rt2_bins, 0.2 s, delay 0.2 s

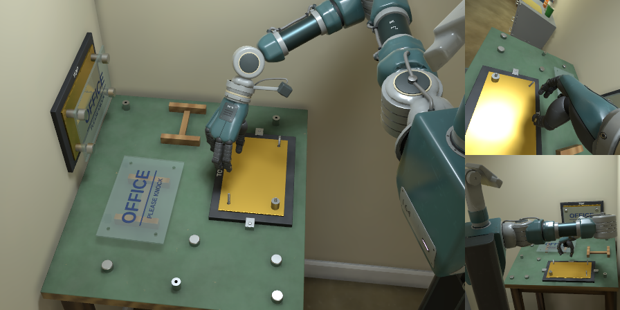R 331 -383 937, -3 5 -100, 66 75 2, 47, tips 15 16 124, 24 78 126, 6 78 125, -10 40 66, -21 39 60. Base. Camera 526 503 1919, -15 -67 -73, -98 20 1

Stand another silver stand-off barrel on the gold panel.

0 153 94 128 126 128 72 131 128 128 128 128 128 128 128 128 128 128 128 128 128 128 128 128 128 128
